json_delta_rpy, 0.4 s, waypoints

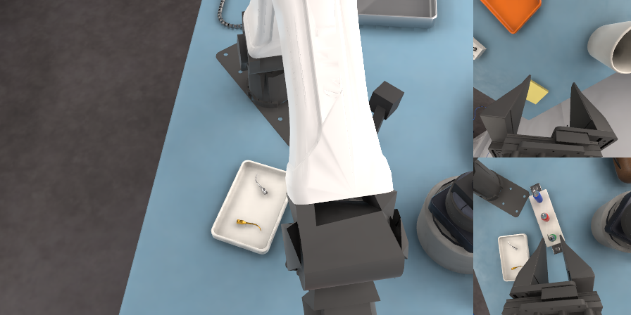R 94 -96 904, -38 -33 -86, -64 77 -1, 28. L 397 296 959, -3 2 -100, 0 100 2, 75. Camera 334 140 1470, -24 -50 -83, -85 52 -7

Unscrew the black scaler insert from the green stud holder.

{"right": {"position": {"x": 4.0, "y": -3.6, "z": 2.6}, "rotation": {"roll": 0.5, "pitch": -0.2, "yaw": -45.1}}, "left": {"position": {"x": 0.1, "y": -0.3, "z": 0.0}}}
